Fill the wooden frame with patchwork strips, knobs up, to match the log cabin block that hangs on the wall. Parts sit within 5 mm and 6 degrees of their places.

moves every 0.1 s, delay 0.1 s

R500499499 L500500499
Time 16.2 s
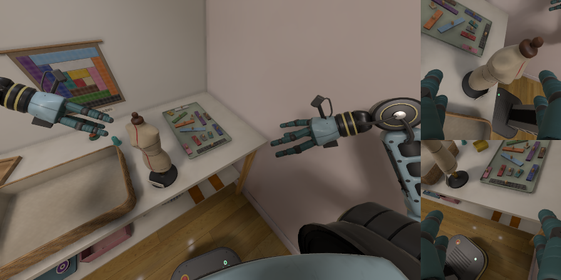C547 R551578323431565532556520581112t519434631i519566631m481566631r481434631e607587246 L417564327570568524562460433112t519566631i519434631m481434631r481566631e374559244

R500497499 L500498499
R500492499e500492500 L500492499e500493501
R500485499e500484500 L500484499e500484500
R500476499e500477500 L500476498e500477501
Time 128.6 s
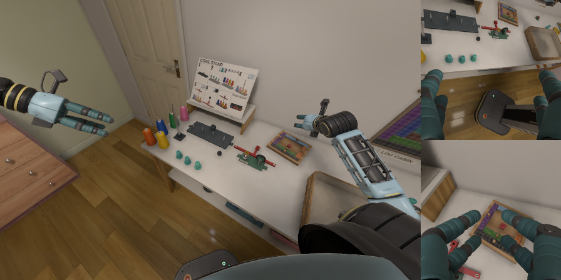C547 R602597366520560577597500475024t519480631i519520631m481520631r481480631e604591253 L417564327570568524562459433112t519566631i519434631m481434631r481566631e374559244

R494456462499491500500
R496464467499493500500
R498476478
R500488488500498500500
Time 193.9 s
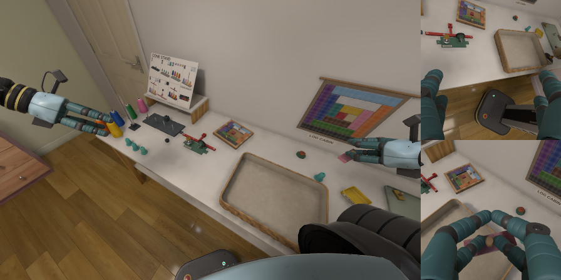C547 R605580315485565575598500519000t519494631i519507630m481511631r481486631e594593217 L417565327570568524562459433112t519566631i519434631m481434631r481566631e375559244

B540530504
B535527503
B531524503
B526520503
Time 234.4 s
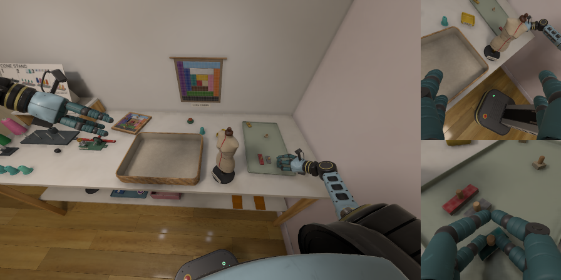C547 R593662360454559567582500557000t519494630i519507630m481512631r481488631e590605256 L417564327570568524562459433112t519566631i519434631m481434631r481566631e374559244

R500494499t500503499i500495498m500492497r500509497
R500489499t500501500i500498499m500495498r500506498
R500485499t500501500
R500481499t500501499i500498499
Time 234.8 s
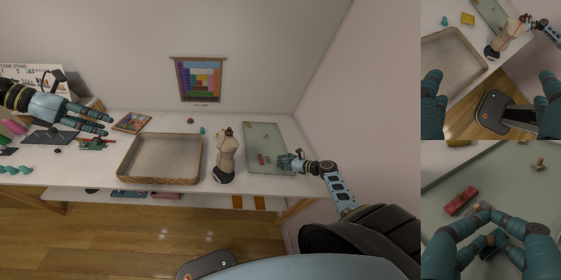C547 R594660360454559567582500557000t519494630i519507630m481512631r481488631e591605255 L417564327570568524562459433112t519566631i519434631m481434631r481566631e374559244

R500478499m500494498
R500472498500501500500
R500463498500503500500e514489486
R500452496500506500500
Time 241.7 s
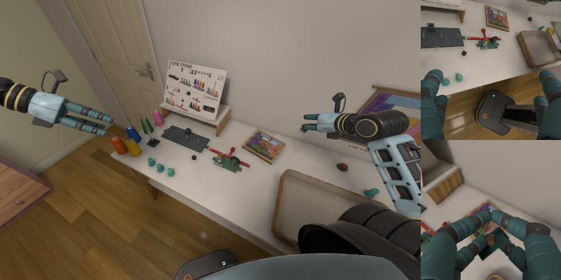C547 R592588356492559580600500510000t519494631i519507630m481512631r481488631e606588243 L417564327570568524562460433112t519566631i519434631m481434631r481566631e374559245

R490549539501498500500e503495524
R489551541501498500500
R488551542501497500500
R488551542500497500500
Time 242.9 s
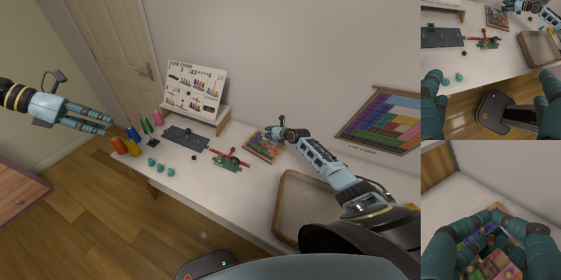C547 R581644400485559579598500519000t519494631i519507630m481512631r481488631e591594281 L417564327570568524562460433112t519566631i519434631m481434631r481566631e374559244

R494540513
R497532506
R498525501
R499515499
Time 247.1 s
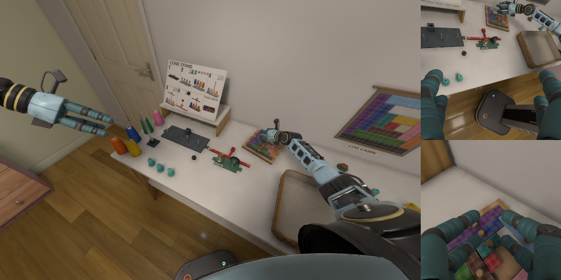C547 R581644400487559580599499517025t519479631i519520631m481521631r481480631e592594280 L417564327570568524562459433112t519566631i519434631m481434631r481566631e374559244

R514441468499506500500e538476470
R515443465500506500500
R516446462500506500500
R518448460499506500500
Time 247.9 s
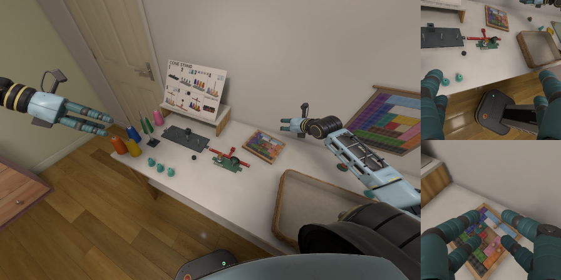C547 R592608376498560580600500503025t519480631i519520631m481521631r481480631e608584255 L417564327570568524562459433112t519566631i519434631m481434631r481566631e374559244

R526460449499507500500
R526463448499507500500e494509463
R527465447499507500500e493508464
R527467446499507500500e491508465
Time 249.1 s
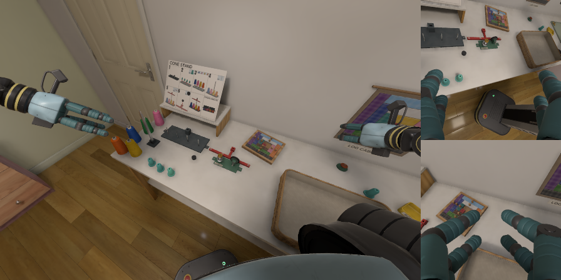C547 R613580331512562578599500484025t519479631i519520631m481521631r481480631e600592227 L417564327570568524562459433112t519566631i519434631m481434631r481566631e374560245

R501500498
hold
hold
hold
B499499500
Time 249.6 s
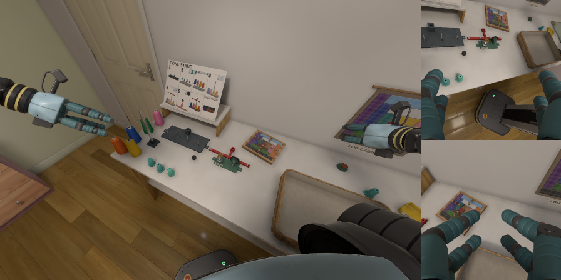C547 R614580331512562578599500484025t519480631i519520631m481521631r481480631e599592227 L417564327570568524562460433112t519566631i519434631m481434631r481566631e374560245

B496495499
B491489498
B486484498
B481479497
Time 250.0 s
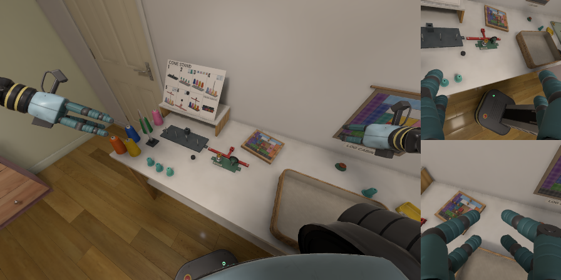C547 R614580330513562577599500484025t519479631i519520631m481521631r481480631e601592226 L417565327570567524562459433112t519566631i519434631m481434631r481566631e376559244

B476474496
B472469495
B469465495
B465461494
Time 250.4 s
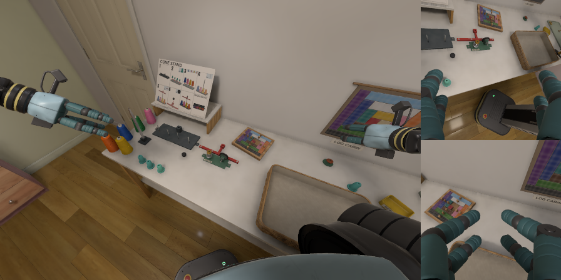C547 R614580330513562578599500484025t519480631i519520631m481521631r481480631e602592225 L417564327570568524562459433112t519566631i519434631m481434631r481566631e377559243

B462457494
B459454493
B457452493
B455450492
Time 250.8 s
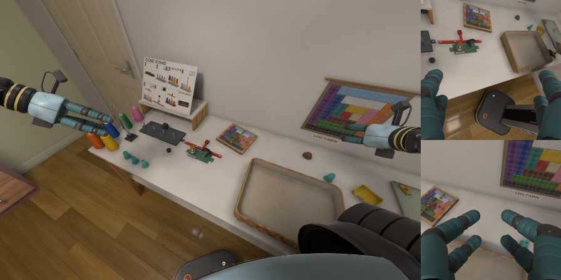C547 R614580330512562578599500484025t519480631i519520631m481521631r481480631e603592225 L417564327570568524562459433112t519566631i519434631m481434631r481566631e378559243

B454448492
B453447492
B453447492
B453448492
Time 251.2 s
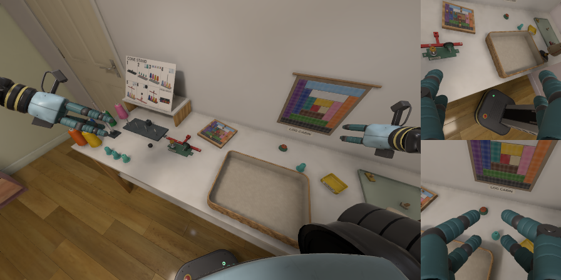C547 R614580330512562578599500484025t519480631i519520631m481521631r481480631e603592225 L417564327570568524562459433112t519566631i519434631m481434631r481566631e378559243

B453449492
B454449492
B457451493
B459454493
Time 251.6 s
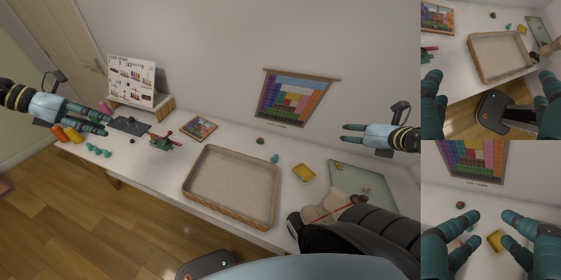C547 R614580331512562578599500484025t519480631i519520631m481521631r481480631e602592225 L417564327570568524562460433112t519566631i519434631m481434631r481566631e378560244

B461457493
B464460494
B468464495
B472468495
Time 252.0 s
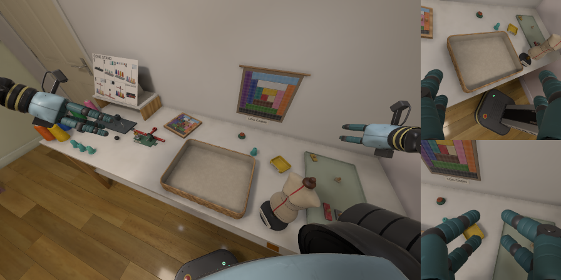C547 R613580331512562578599500484025t519480631i519520631m481521631r481480631e601592226 L417564327570568524562460433112t519566631i519434631m481434631r481566631e376560244

B476472496
B480477497
B485483497
B489489498
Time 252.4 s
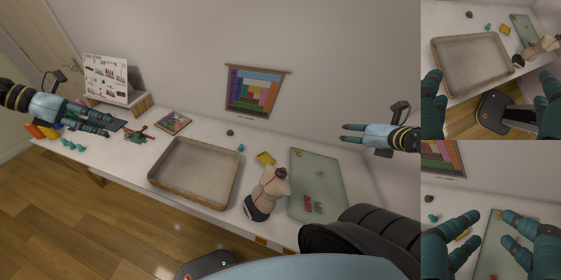C547 R613581331512562578599500484025t519480631i519520631m481521631r481480631e599592227 L417564327569568524562460433112t519566631i519434631m481434631r481566631e374560245

B494494499
hold
hold
hold
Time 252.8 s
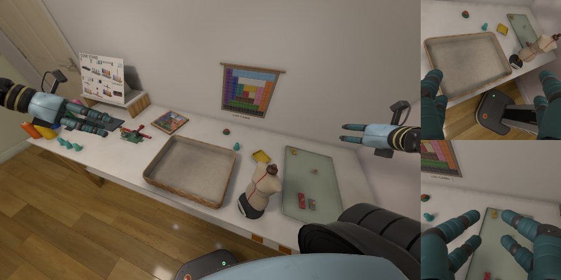C547 R613580331512562578599500484025t519480631i519520631m481521631r481480631e599592227 L417564327570568524562460433112t519566631i519434631m481434631r481566631e374560245

hold
hold
hold
hold
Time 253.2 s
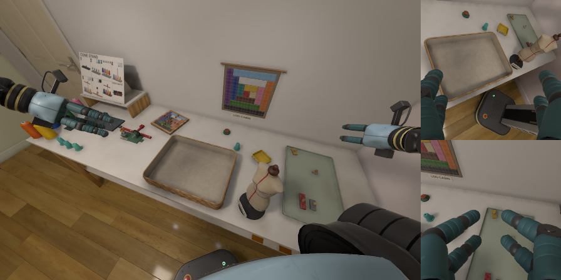C547 R614580330512562578599500484025t519480631i519520631m481521631r481480631e599592227 L417564327570568524562460433112t519566631i519434631m481434631r481566631e374559244

hold
R501509506500502500500
R504520513500504500500
R507532522499507500500
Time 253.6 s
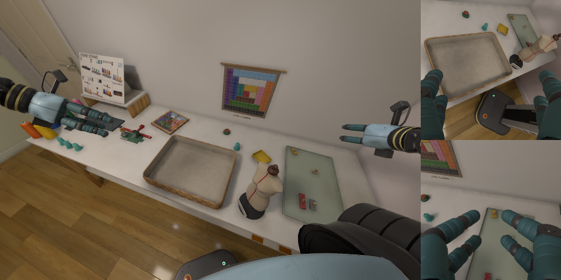C547 R614582332513562577599500483025t519480631i519520631m481521631r481480631e599592227 L417564327570568524562459433112t519566631i519434631m481434631r481566631e375560245

R509540529499510500500
R510546536499512500500
R510549540499514500500e506502527
R510551543498515500500e507502533
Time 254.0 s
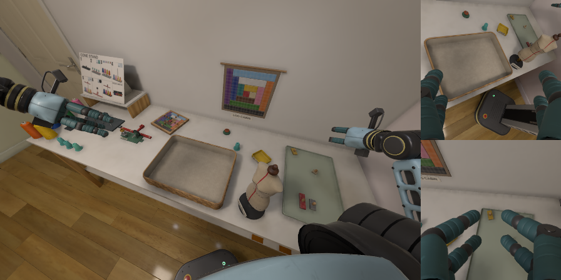C547 R617596342522563574596500472025t519479631i519520631m481521631r481480631e600593233 L417564327570568524562460433112t519566631i519434631m481434631r481566631e374560245

R510551544498516500500e505503539
R509551544498516501500e501505544
R509551544499517501500e497506548
R509551544499517501500e493507551
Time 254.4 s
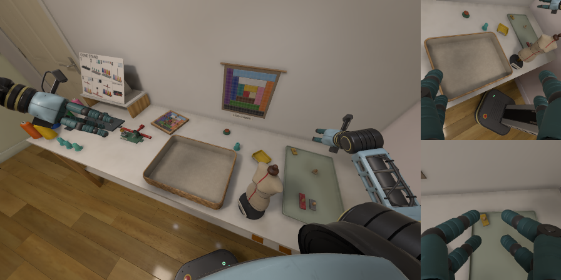C547 R621614357534566567589500455025t519479631i519520631m481521631r481480631e601595247 L417564327570568524562460433112t519566631i519434631m481434631r481566631e374560244

R508551544499517500500
R508552543499516500500
R508553541499515500500
R506552537499514501500
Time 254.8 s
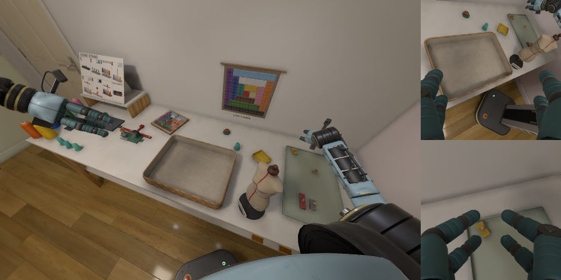C547 R625632372546567558579500438025t519479631i519520631m481521631r481480631e596598266 L417564327570568524562460433112t519566631i519434631m481434631r481566631e374559244

R504550531499512501500
R501546523500509501500
R500541515500506500500
R499533507
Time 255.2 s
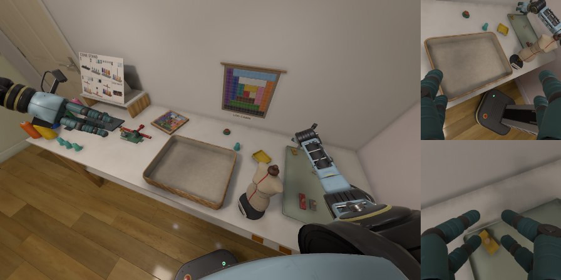C547 R627647381552568551570500429025t519479631i519520631m481521631r481480631e587600278 L417564327570568524562460433112t519566631i519434631m481434631r481566631e374559244

R499524502
R499515500
hold
hold
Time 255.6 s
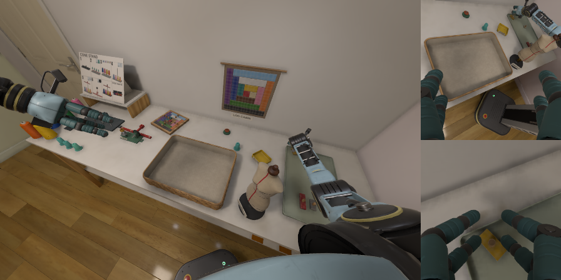C547 R627657384554568550568500427025t519479631i519520631m481521631r481480631e582600284 L417564327570568524562460433112t519566631i519434631m481434631r481566631e374559244

hold
hold
R500503498t500506500i500495500m500495500r500505500
R501507498
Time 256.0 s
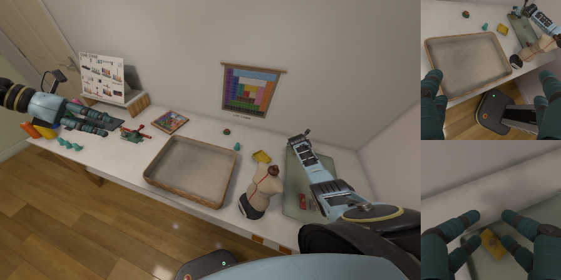C547 R627658384554568550568500427023t519480631i519520631m481520631r481480631e582600284 L417564327570568524562459433112t519566631i519434631m481434631r481566631e374559244

R501509498t500506500i500495500m500495500r500505500
R501509498t500506500i500495500m500495500r500505500
R500507498t500506500i500495500m500495500r500505500
R500505498t500506500i500495500m500495500r500505500
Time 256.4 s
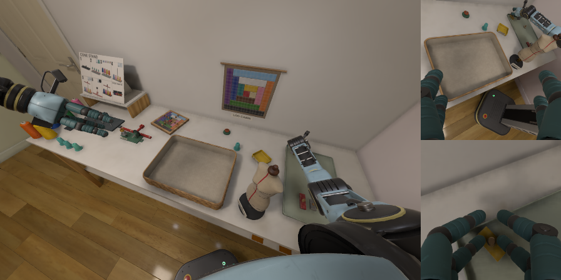C547 R628661384554568550568500427009t519489631i519514631m481514631r481486631e580600285 L417564327570568524562459433112t519566631i519434631m481434631r481566631e374559244

R500503498t500506500i500495500m500495500r500505500
Rt500506500i500495500m500500499r500501500
Ri500495500m500500499
Ri500495500r500500499
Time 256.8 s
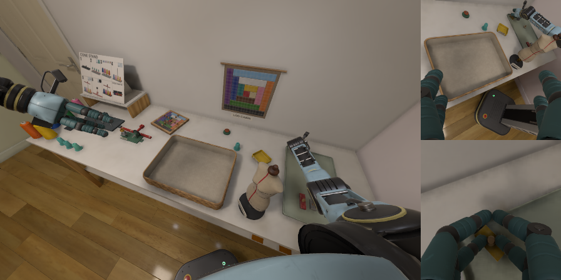C547 R628662383554568550568500427000t519495632i519509632m481513631r481487632e580600286 L417564327570568524562460433112t519566631i519434631m481434631r481566631e374559244

Rt500503498i500495497m500493498r500508497
R500498499i500495497
R500496499t500504498i500495497m500492498r500508498
R500493499
R500489499
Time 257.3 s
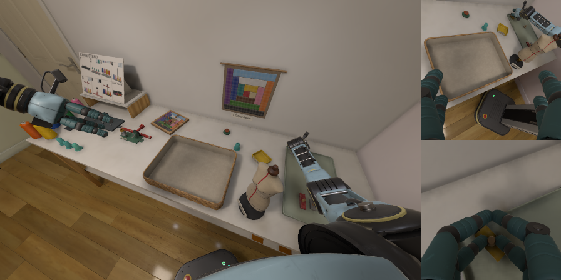C547 R628662383554568550568500427000t519495631i519508631m481512631r481488632e580600285 L417564327570568524562459433112t519566631i519434631m481434631r481566631e374559244

R500484499e508498496
R500481499
R499478498i500496498
R499472497500499500500t500503498
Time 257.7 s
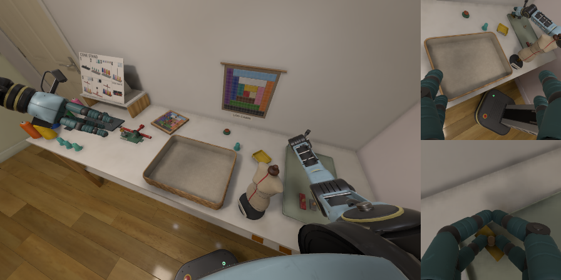C547 R628657384554568550568500427000t519495631i519508631m481512631r481488632e583599283 L417564327570568524562459433112t519566631i519434631m481434631r481566631e374559244

R499463495500497500500
R499453490500494500500
R498444484500490500500t500502499e531491470
R495440475500487501500e536487461
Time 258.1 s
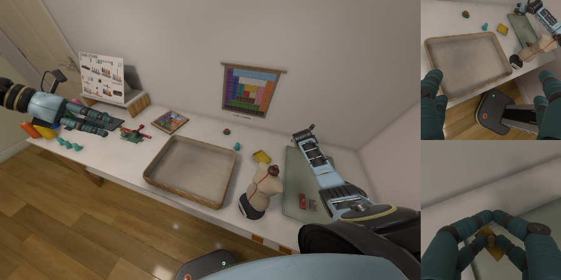C547 R627644382552568552571500430000t519496631i519508631m481512631r481488632e590599275 L417564327570568524562459433112t519566631i519434631m481434631r481566631e374559244

R492439467500484501500
R489442460500483500500
R488444455500482500500i500496498
R488447451500482500500
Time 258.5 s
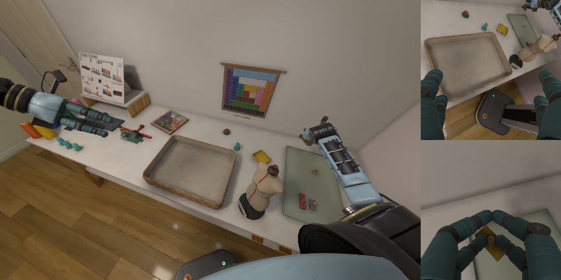C547 R624625371541568561583500444000t519495631i519508631m481512631r481488632e601594259 L417564327570568524562459433112t519566631i519434631m481434631r481566631e374560244

R488450448500482500500
R488453446500482499500e504496449
R488455444500482499500t500502499e499496451
R488455444500482499500i500497499e496497454
